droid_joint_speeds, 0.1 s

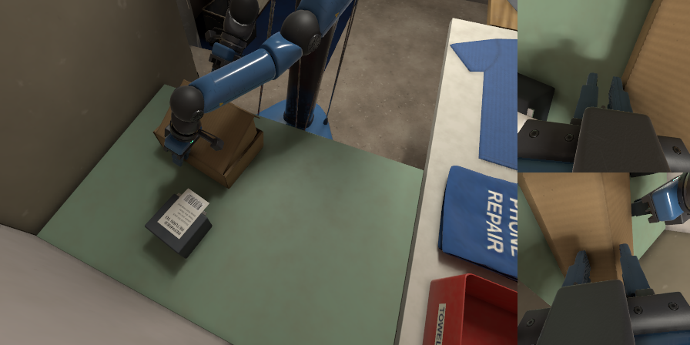R joints -31 -8 132 -26 -87 -58, 465 -96 162, 69 -10 -72, 71 -10 70, 41. L joints -26 45 47 11 -75 -65, 660 -117 78, 18 -30 -94, -98 -2 -18, 18. Torso joints 678. Base. Camera 897 267 702, -41 -23 -88, -44 90 -2

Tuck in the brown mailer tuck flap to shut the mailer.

[0.05, 0.01, -0.12, 0.03, 0.12, 0.01, 0.57, 0.00, 0.00, 0.00, 0.00, 0.00, 0.00, 0.81, 0.000, 0.000, 0.000, 0.00]
